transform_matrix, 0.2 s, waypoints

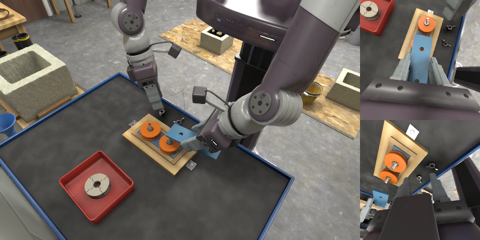R 452 -88 86, -4 29 -96, -70 -69 -19, 47. L 503 79 102, 10 -59 -80, -99 -16 0, 44. Base. Camera 773 251 532, -51 -41 -75, -64 77 2
right matrix: 0.717 -0.696 -0.036 0.452 -0.658 -0.694 0.292 -0.088 -0.228 -0.185 -0.956 0.086; gripper: 0.047
left matrix: 0.127 -0.987 0.101 0.503 -0.791 -0.162 -0.589 0.079 0.598 -0.005 -0.802 0.102; gripper: 0.044
base: 0.000 0.000 0.000

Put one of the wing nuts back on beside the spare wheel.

right matrix: 0.928 -0.370 -0.051 0.439 -0.360 -0.922 0.145 -0.092 -0.101 -0.116 -0.988 0.082; gripper: 0.042
left matrix: 0.046 -0.998 0.049 0.511 -0.797 -0.066 -0.600 0.033 0.602 -0.011 -0.799 0.099; gripper: 0.033
